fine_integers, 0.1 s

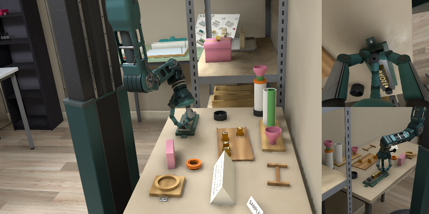R 89 265 45, 0 0 -100, -91 41 0, 19, tips 0 -21 152, 14 8 150, -13 8 151. Base. Camera 850 -805 647, -59 72 -36, 79 60 -10
8851,26510,4481,-17026,26393,-38,1887,0,-2112,15173,1449,837,15048,-1329,767,15140,0,0,0

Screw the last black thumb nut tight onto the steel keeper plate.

9067,26288,4672,-16869,26502,-86,476,0,-1614,14974,846,535,14747,-729,368,14841,12,0,-3
